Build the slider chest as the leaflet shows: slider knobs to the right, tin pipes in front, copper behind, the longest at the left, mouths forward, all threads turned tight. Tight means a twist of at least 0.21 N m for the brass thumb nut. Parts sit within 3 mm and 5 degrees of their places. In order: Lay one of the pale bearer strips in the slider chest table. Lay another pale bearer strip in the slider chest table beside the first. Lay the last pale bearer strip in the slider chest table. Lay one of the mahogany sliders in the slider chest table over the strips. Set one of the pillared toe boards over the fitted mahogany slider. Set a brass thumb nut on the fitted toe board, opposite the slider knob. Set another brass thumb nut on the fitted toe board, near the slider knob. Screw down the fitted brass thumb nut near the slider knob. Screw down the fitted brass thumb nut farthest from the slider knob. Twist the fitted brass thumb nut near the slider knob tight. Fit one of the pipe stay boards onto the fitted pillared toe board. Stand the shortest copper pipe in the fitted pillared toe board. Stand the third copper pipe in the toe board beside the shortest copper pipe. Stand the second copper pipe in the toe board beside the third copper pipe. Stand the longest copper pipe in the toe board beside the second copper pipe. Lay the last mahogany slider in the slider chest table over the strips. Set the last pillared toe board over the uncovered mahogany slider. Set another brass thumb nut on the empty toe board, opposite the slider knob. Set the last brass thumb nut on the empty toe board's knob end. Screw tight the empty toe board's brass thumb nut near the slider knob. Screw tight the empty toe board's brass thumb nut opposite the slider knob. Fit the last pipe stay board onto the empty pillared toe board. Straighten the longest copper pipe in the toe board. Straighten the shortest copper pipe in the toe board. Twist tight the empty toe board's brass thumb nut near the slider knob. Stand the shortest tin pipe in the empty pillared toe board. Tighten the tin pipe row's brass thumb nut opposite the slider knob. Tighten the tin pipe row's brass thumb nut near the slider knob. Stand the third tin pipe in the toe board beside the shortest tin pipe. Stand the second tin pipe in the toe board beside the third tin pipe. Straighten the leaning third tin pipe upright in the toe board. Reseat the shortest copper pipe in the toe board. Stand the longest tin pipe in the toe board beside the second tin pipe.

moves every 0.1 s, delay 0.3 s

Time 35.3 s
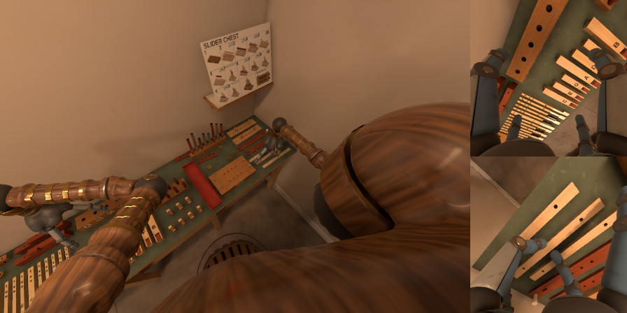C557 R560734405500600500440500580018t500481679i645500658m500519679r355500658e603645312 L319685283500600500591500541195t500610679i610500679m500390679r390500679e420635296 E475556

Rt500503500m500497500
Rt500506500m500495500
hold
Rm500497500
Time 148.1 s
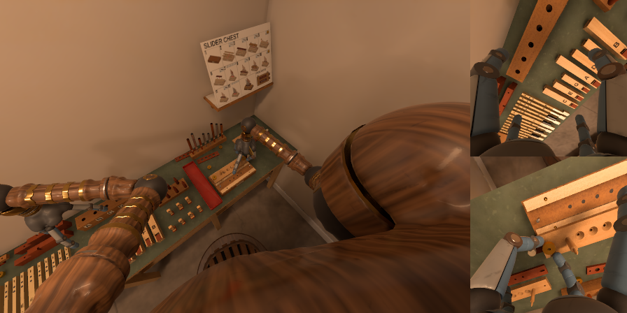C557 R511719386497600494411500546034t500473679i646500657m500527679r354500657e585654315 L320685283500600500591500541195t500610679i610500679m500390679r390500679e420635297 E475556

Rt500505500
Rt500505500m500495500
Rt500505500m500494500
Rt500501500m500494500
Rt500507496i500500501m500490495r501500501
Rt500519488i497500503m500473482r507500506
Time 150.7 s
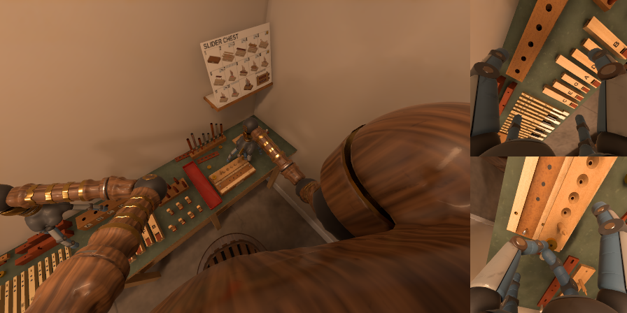C557 R513718388495600498472501596000t500486676i616500677m497498665r385500677e575663306 L319685284500600500591500541195t500610679i610500679m500390679r390500679e419635298 E475556

hold
Rm503485487
hold
hold
hold
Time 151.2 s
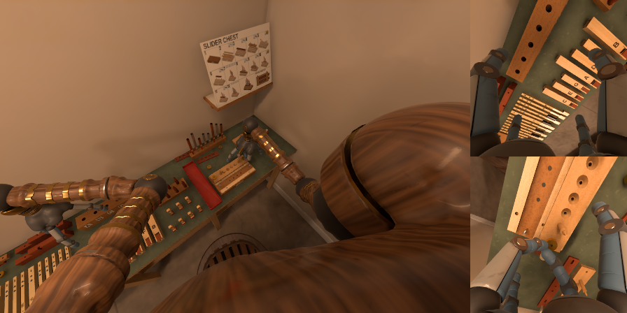C557 R513718388495600497472502596000t500485677i616500677m497497665r385500677e575663306 L319685284500600500591500541195t500610679i610500679m500390679r390500679e419635298 E475556

hold
hold
Rt500525481
hold
hold
Rt500525482
hold
Rm503486487
hold
hold
hold
hold
Rm503486487
hold
Rt500524482
hold
Rm503487487
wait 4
Rm503488489
hold
Rm502490492
hold
Rt500524483
hold
Rm503495496
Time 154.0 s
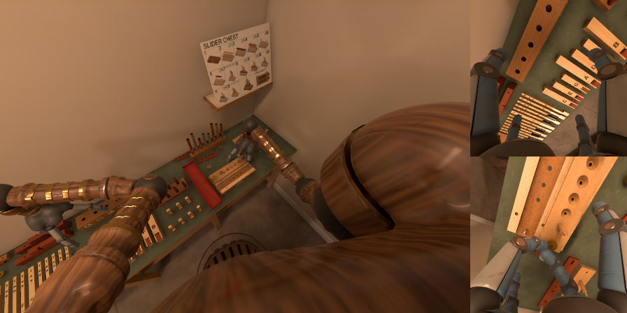C557 R512718388495600497472502596000t500484676i616500677m498494661r385500677e575663306 L319685284500600500591500541195t500610679i610500679m500390679r390500679e419635298 E475556

hold
hold
Rm503496497
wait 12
Rm503496498
hold
hold
hold
Rt500522486i502500499m503499500r498500499
Rt500511493i513500493m503512509r487500493
Rt500494502i517500491m503530518r479500488
Rt500484506i522500486m503537520r480500488
Rt500486504i519500487r484500489
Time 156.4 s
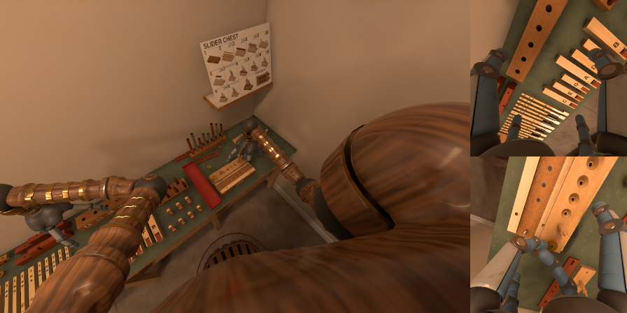C557 R512718388495600497472502596000t500484676i616500677m497491658r384500677e575663306 L319685284500600500591500541195t500610679i610500679m500390679r390500679e419635298 E475556

Rt500487504i514500489r488500490
Rt500497498m501507503r491500493
Rt500501498m500501501
Rt500504498i504500497
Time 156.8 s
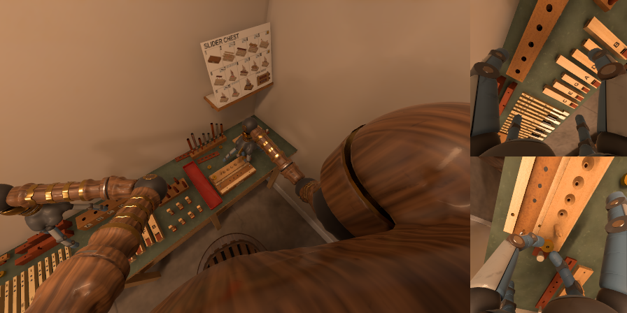C557 R511718388494600497472501596031t500471680i638500664m499522676r363500664e575663305 L319685284500600500591500541195t500610679i610500679m500390679r390500679e420635297 E475556

Rm500499500
Rt500503500i503500497m500498500
Rm500499500
R500497498500499500500
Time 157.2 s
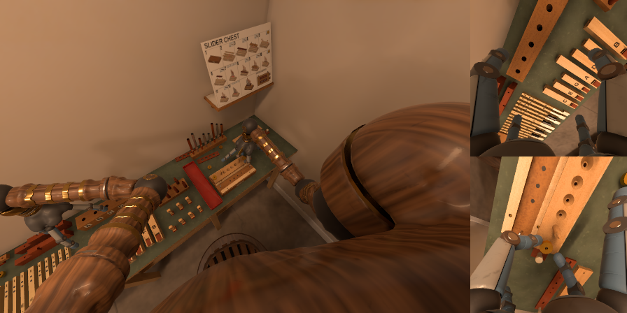C557 R511719387494600498472500596038t500470679i643500660m500528679r353500657e575663304 L320685283500600500591500541195t500610679i610500679m500390679r390500679e420635297 E475556

R502491496500496500500
R503489495500492500500
R502494497500487500500
R500498499500483500500
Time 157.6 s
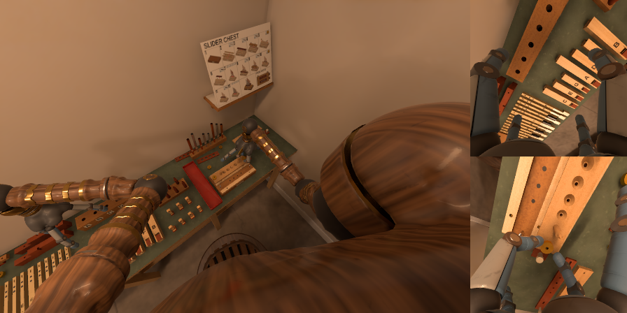C557 R511719387493600498472500596035t500473679i646500657m500527679r354500657e575663304 L320685283500600500591500541195t500610679i610500679m500390679r390500679e420635297 E475556

R499500500500481500500
R500500499500481500500
R500499499500481500500e510490513
R500499499500482500500
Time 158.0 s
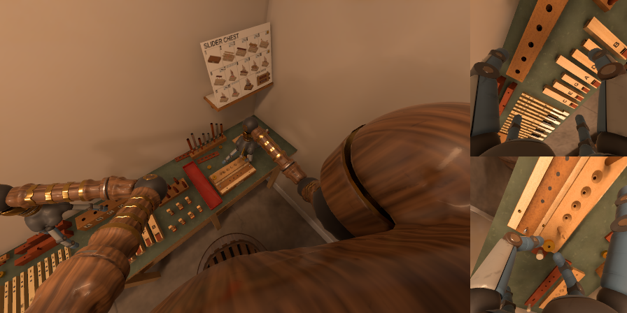C557 R512716386494600497458500591034t500473679i646500657m500527679r354500657e578662306 L320685283500600500591500541195t500610679i610500679m500390679r390500679e420635297 E475556

R500499499500482500500
R499500499500481500500
R499500499500481500500
R499502499500484501500
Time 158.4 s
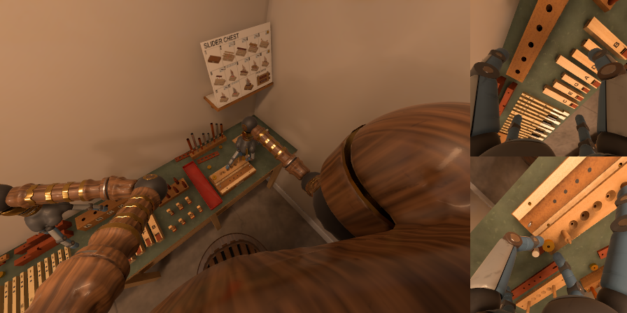C557 R512716386495600496431500572034t500473679i646500657m500527679r354500657e582658310 L320685283500600500591500541195t500610679i610500679m500390679r390500679e420635297 E475556

R500506499500490501500
R501508498500495500500
R500505498
hold
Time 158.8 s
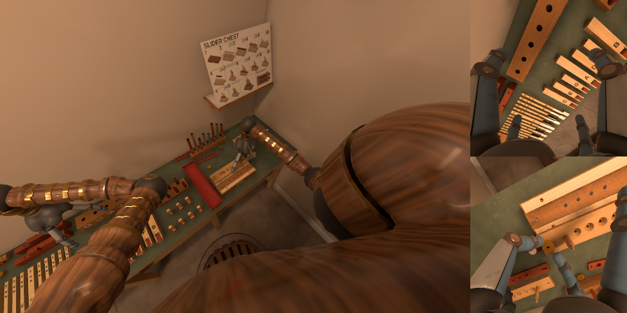C557 R511717386496600494414500551034t500473679i646500657m500527679r354500657e585654314 L320685283500600500591500541195t500610679i610500679m500390679r390500679e420635297 E475556

hold
hold
Rt500505500m500495500
hold
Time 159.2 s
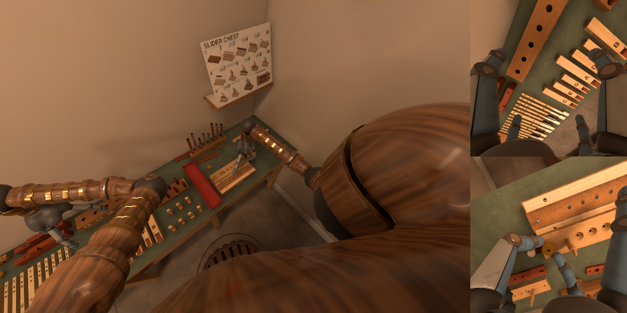C557 R511719386497600494412500547034t500473679i646500657m500527679r354500657e585654314 L320685283500600500591500541195t500610679i610500679m500390679r390500679e420635297 E475556

Rm500495500
Rt500505500m500495500
R500499499t500499500m500495500
Rt500504498i499500501m500493497
Rt500516490i494500505m500476485r504500503
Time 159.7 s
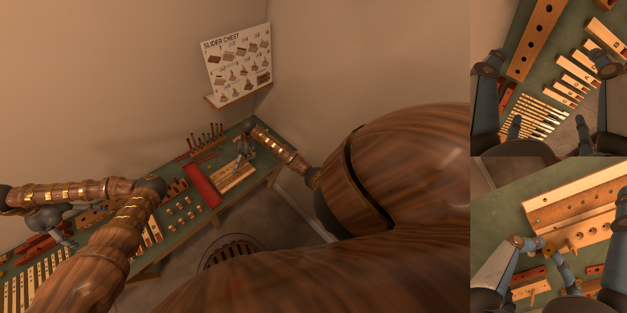C557 R511719386497600494412500547025t500477679i646500657m500523679r354500657e585655314 L320685283500600500591500541195t500610679i610500679m500390679r390500679e420635297 E475556

Rt500528482i493500506m500463472r507500506
R500499499500504500500t500531479i492500506m500458467r508500507
R499498499500512500500i492500506r508500506e496502500
R498498500500517500500i492500506m498459468r508500506
R497498500500519500500i492500505m496459468r508500506
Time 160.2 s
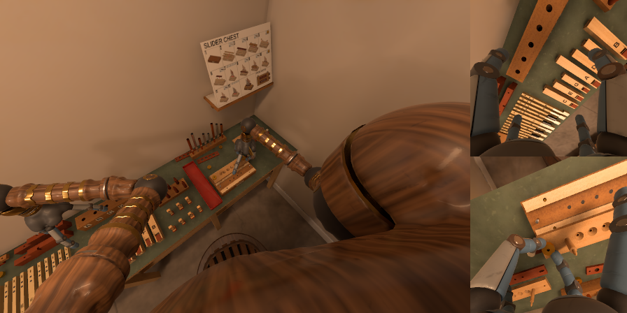C557 R511719386497600494412500547021t500479678i643500660m500520678r356500659e585654314 L320685283500600500591500541195t500610679i610500679m500390679r390500679e420635297 E475556

R497498499500519500500i492500505m493459468r508500505
R497498499501519500500i492500505m491460468r508500505
R497498500501516501500i492500505m489460468r505500503
R500498502501509500500t501530479i491500505m489464471r506500503
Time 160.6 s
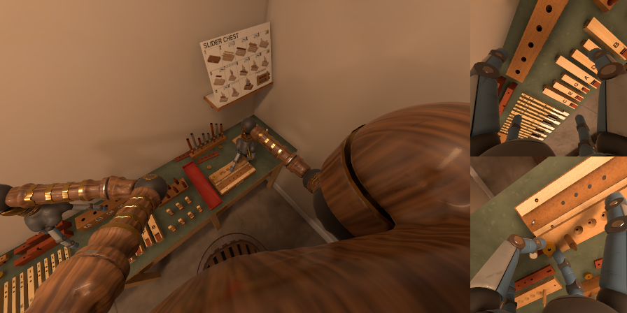C557 R511719386496600494424500565020t500480678i633500668m506519678r366500668e583657312 L319684283500600500591500541195t500610679i610500679m500390679r390500679e420635297 E475556

Rt501531478i491500504m487471477
hold
Rt501531478i496500502m486471478r505500502
Rt501518489i500500501m493482489r502500501
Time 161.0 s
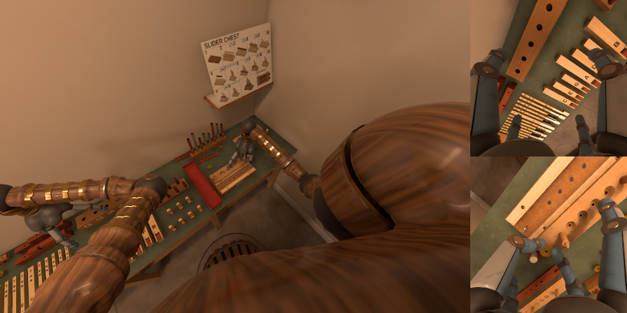C557 R510719386494600495439500579012t500480678i624500673m507512673r374500672e580660309 L320685284500600500591500541195t500610679i610500679m500390679r390500679e420635297 E475556

Rt500502499i502500499m499498499r499500499
Rt500499500m500501500r497500499
Rt500499500i502500499m499502500
Rt500500499m498503500
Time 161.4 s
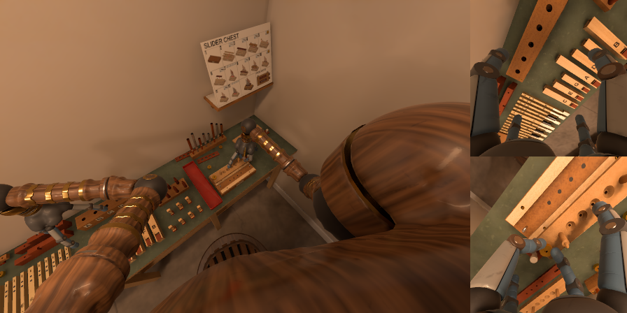C557 R510719386494600495439500580012t500480678i617500676m507512674r380500675e580660309 L320685284500600500591500541195t500610679i610500679m500390679r390500679e420635297 E475556

Rt500499499m498503501
Rm498504500
Rt500500498
Rm499503500
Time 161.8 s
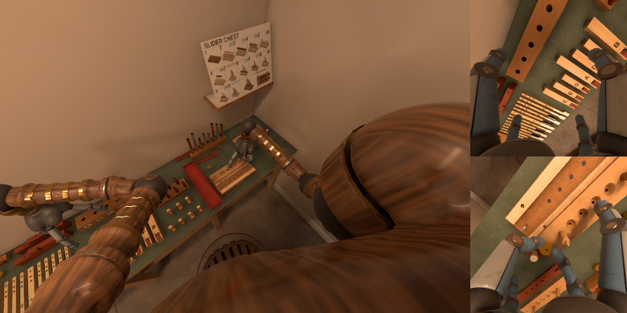C557 R510719386495600496440500580018t500475679i620500675m509513673r377500674e580660309 L320685284500600500591500541195t500610679i610500679m500390679r390500679e420635297 E475556

hold
R501499499m500500501
R503499498t500499500i526500483m493507504r477500484
R504499498t500503499i522500486m493501501r481500487
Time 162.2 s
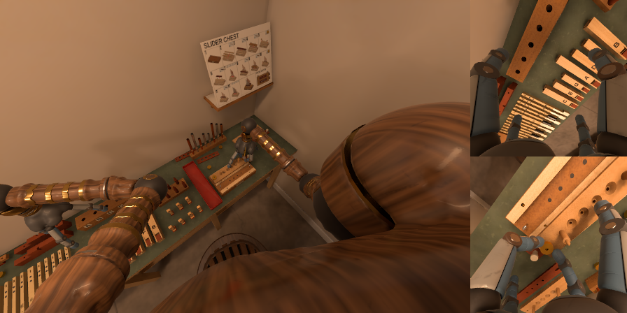C557 R511719387495600496440500580024t500474677i620500675m507517674r377500674e580660309 L320685283500600500591500541195t500610679i610500679m500390679r390500679e420635297 E475556

Rt500499502i521500485m496508504r482500486
Ri509500493m497506503r492500493
Rm498506503
Rm499502501
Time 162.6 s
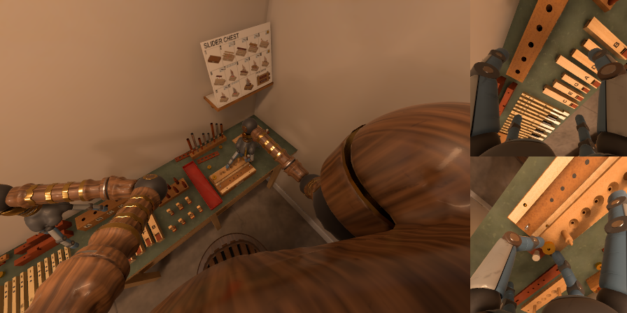C557 R512719387495600496440500580026t500475677i640500663m501521676r360500663e580660308 L320685283500600500591500541195t500610679i610500679m500390679r390500679e420635297 E475556

Rt500505500m500495500
hold
Rt500506500m500494500
Rt500505500m500494500
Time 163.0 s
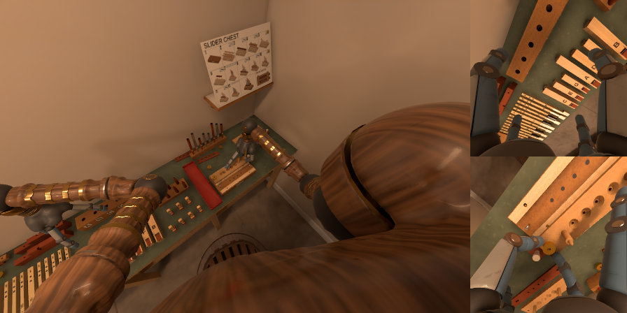C557 R512719386495600496440500580034t500473679i645500659m500527679r354500658e580660308 L320685283500600500591500541195t500610679i610500679m500390679r390500679e420635297 E475556

Rt500500499m500494500
R500499499t500506497m500493496
Rt500518489i499500501m500476484r505500505
Rt500529482i495500504m500462471r508500506
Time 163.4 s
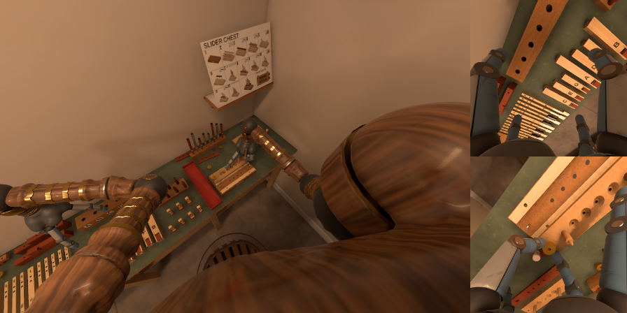C557 R512719386495600496440500580023t500479680i644500659m500521680r354500658e580660308 L320685283500600500591500541195t500610679i610500679m500390679r390500679e420635297 E475556

R500499499500503500500t500532478i491500507m500458466r508500506
R500498499500510500500i491500507r508500506
R499498500500514500500i492500506r508500506
R498498500501516500500i492500505r508500505
R498498500501516500500i492500505r508500505e493503496
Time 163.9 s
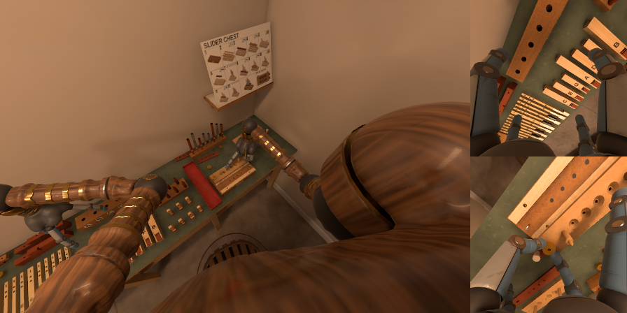C557 R512719386495600496440500580019t500480678i641500662m499519678r360500662e580660308 L320685283500600500591500541195t500610679i610500679m500390679r390500679e420635297 E475556

R498498500501516501500i492500505m495459468r508500505
R498498499500513501500i492500505r508500505
R497497499500507500500i493500504m491460468r509500505
R496498499501502500500i496500502r508500504
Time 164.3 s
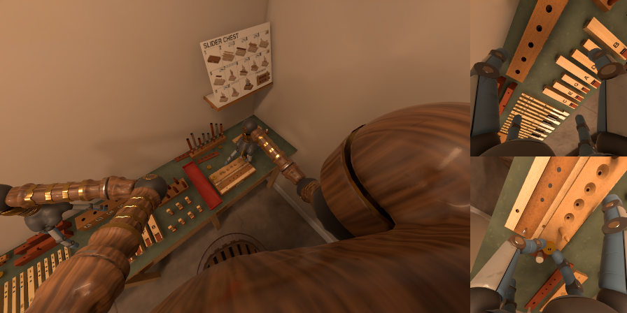C557 R512719387494600497461500592018t500480678i629500670m505518678r371500670e577663305 L319685283500600500591500541195t500610679i610500679m500390679r390500679e420635297 E475556

Rt501530479i498500501m489459468r506500503
Rt501530479i498500501r504500502
hold
R495497500500502501500t501530479m488459468
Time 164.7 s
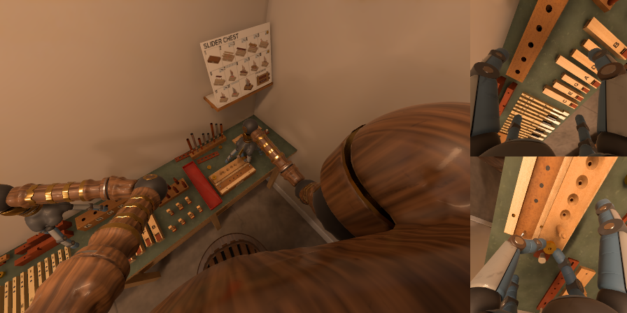C557 R512720387494600498472501596018t500480678i621500675m507518678r380500675e575664303 L319685283500600500591500541195t500610679i610500679m500390679r390500679e420635297 E475556

R494497500500503501500t501530479r501500500
R493498499501503501500t501531479i499500500
Rt502531479
R494497500t502531479i499500500m489460468
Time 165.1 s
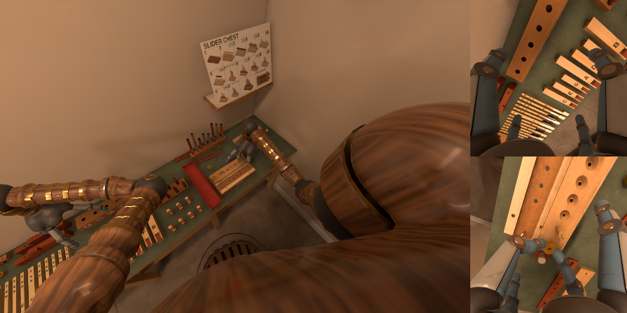C557 R512720387494600497473501596018t500480678i620500676m506518678r384500677e575664303 L319685284500600500591500541195t500610679i610500679m500390679r390500679e420635297 E475556

Rt502531479i497500501
Rt502532478
Rt502532478
Rt501519490i499500500m496476485
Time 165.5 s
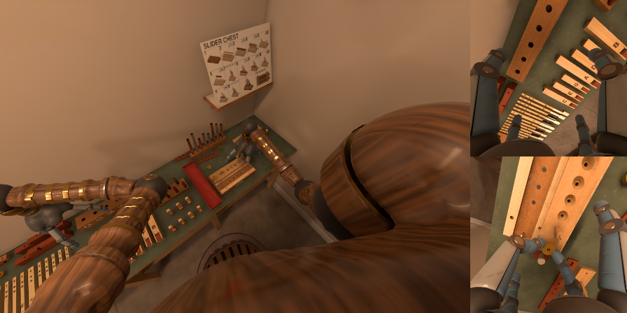C557 R511720387494600498475501597019t500479679i618500676m503518678r385500677e574664303 L319685284500600500591500541195t500610679i610500679m500390679r390500679e420635297 E475556

Rt500502499i501500500m500497499
Rt500499500m500501500
Rt500499499m500502500
Rt500500499m500503500
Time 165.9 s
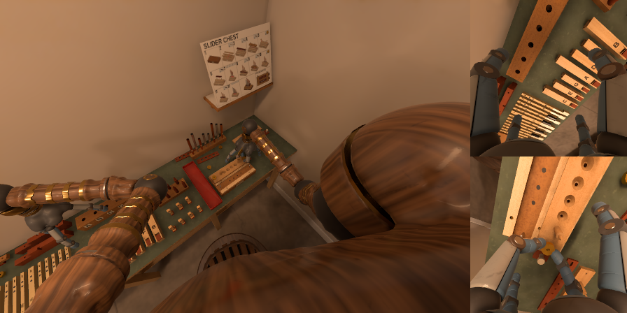C557 R511719387494600498475501597020t500479679i615500677m502518678r384500677e574664303 L319685284500600500591500541195t500610679i610500679m500390679r390500679e420635297 E475556

Rt500500498m500504500
Rt500499498i511500494m500506500r489500494
Rt500499499i517500490m499505501r480500489
Rt500499499i521500487m499504501r480500488
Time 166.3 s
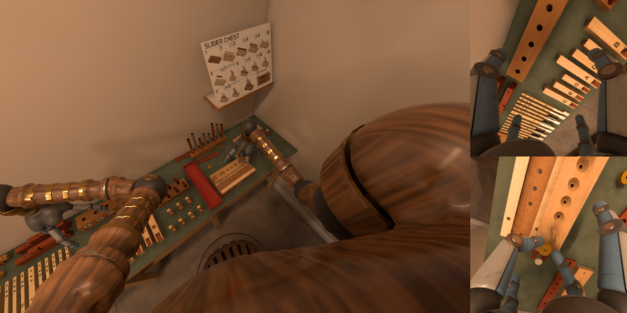C557 R510719387493600498475500597026t500474680i617500677m502519678r384500677e574664303 L320685284500600500591500541195t500610679i610500679m500390679r390500679e420635297 E475556

Ri516500489m498503501r485500490
R501497498i512500490r488500491
R503491497i508500493
R503484497t500501501r494500495
